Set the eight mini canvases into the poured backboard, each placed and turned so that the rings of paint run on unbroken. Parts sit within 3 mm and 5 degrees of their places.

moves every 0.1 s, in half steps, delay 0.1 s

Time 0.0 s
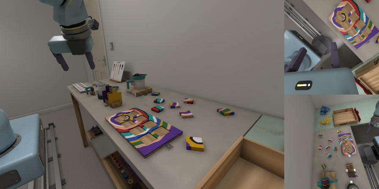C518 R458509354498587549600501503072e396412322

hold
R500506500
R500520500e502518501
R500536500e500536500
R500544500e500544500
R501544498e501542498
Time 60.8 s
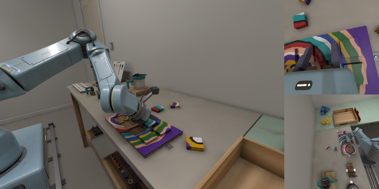C518 R509564370560564547561501421053e435487401

R531488588499496502500
R532496594499496502500
R530500587496496502500
R525500573496496502500e478518518
R519504552e490522512
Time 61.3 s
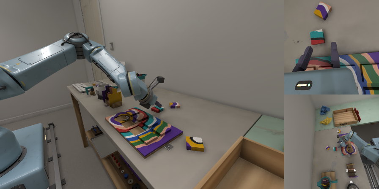C518 R516561391557567548564500423053e427489406

R512508533500498500500e495516509
R504506517500498500500e499508504
R501504506
hold
hold
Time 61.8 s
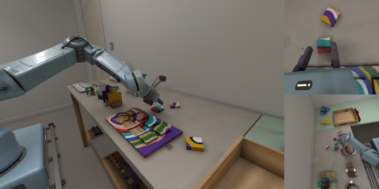C518 R519563400556568548565500424053e425492408

hold
R503514505500500500512
R508528512
R508534512
R507532511501500498500
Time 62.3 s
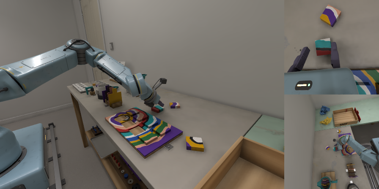C518 R520567402556568548565500424065e426495409

R505526507
R502520504
R500512500
R500506500
hold
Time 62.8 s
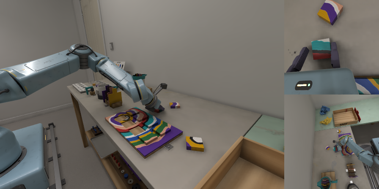C518 R521573403556567549565500424065e427501410

R500500500
hold
hold
R500500500500500500480
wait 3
R500500500500500500492
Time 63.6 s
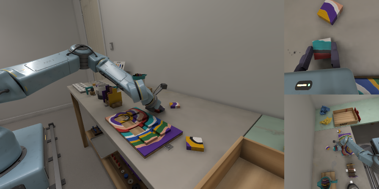C518 R521573403556567549565500424049e427501410

hold
R500494500
R500482500502500501504e496490499
R498470496502506501500
R493462489499514502500
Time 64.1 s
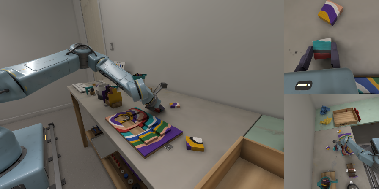C518 R521570403556567549565501424049e426498410

R487458481499524502500
R482462472500534503500
R477476465500538503500
R472490459500538503500
R470498457500538503500e460500514
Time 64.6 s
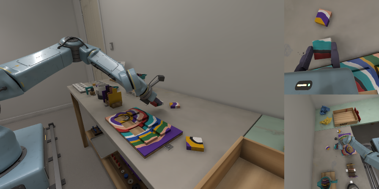C518 R517561397565568534545502411049e417491411

R469500456500538503500
R468502458500538503500
R469502459502538501500
R469502459502538501500
R468502458502538504500
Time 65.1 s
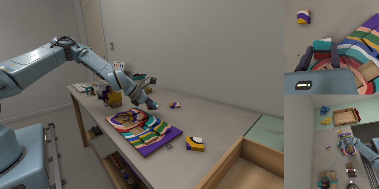C518 R509561385572569510510503401049e407490414

R467502455502538504500
R468500458502538501500
R466500459502538501500
R466500459503538503500
R468500458503538503500
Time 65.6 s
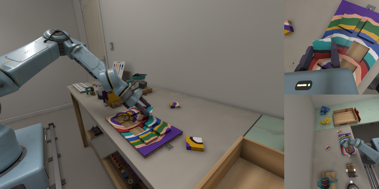C518 R500561373569570485474506404049e403482411

R468500458502538501500
R465500458502538501500
R465500458502538501500
R469508462502538501500
R473520467503538500500
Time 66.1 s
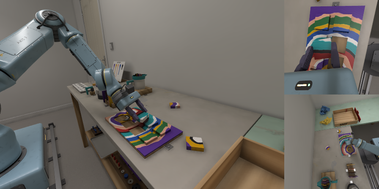C518 R490561360558572461438508422049e409465399

R476524475503534500500
R483520483502526501500
R490514490502518501500
R497508495
R500504497
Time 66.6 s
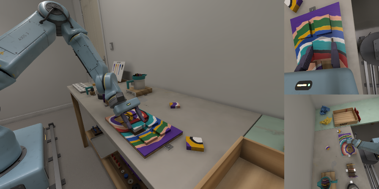C518 R486566354547573450421509440049e415464396

R500502500
hold
hold
hold
R502504501
R503510503
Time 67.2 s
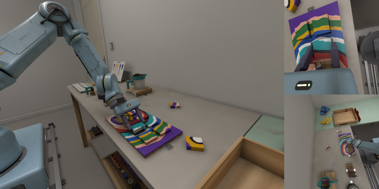C518 R486567354546573450420509440049e416464396

R502512501
R500510500
R500506497
R499502494499500502500
R499502494492500501500
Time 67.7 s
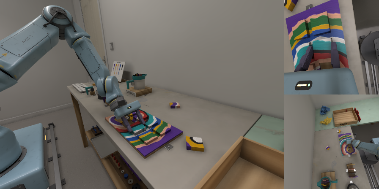C518 R486569354546573449420509440049e416467398

R498504499486500501500
R500506500485500503500
R500504500486500504500
R500502500490500502500
hold
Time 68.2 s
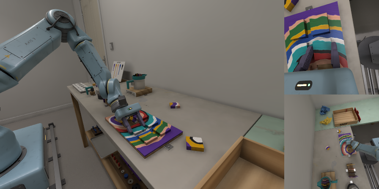C518 R486570354545567441420500439049e417469400

R500502500
hold
hold
R500502500500500500510
R500502500500500500504
R500494500
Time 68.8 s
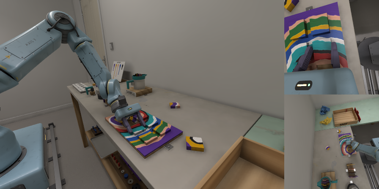C518 R486570354545567441420500439056e416470401

R500482500
R507474495502498501500
R520468491502490501500
R540468483500482500500
R556472476500476500500
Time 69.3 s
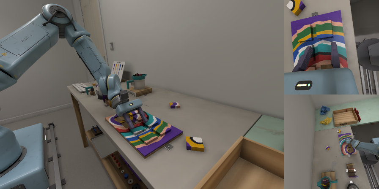C518 R490563352549567444425500434053e417465397

R571482465500474500500
R580492460501474498500
R586498459501472498500
R586500459501472498500
R586498459501472498500
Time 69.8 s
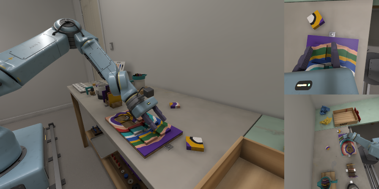C518 R512561342561567459444500417053e426482404

R586498459501472498500
R581500461498472499500
R572500466498472499500
R556502476501474498500
R538506482501480498500
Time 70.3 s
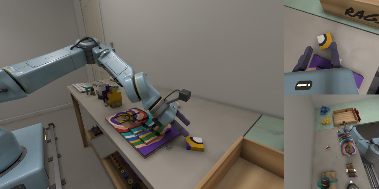C518 R532561333570567476467500406053e444496399

R522510489501486498500
R510508498
R503504500500498500500
hold
hold
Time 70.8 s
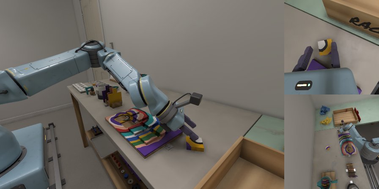C518 R535563331571567481473500404053e447499397

hold
R503514500500500500512
R505526497498498499500
R507532498
R505530497500498500500
R504526498
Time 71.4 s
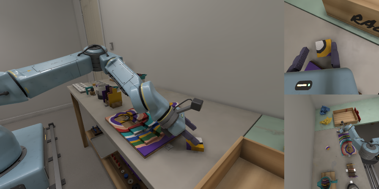C518 R536568331572567481475500403065e450505397

R501520498
R500510500
R500504500
hold
hold
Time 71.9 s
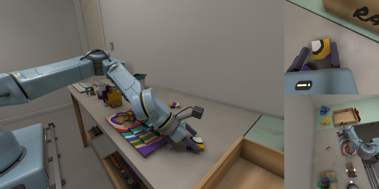C518 R537572331572567481475500403065e450508397

hold
R500500500500498500480
hold
hold
hold
R500500500500500500492
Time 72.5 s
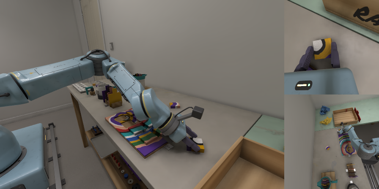C518 R537572331572567482476500403049e451508397

hold
R500494500
R500484500500500500504
R493472505500504500500
R480462515502510501500
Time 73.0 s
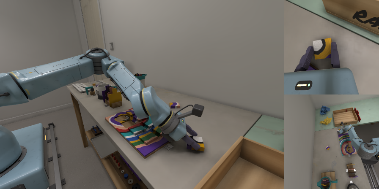C518 R536570331572567482475500403049e450506397

R461458528502514501500e451448522
R443464541503518503500e432448532
R427476554503520503500e417446535
R418490559503522503500e411450533
R411500564503522503500e406446526
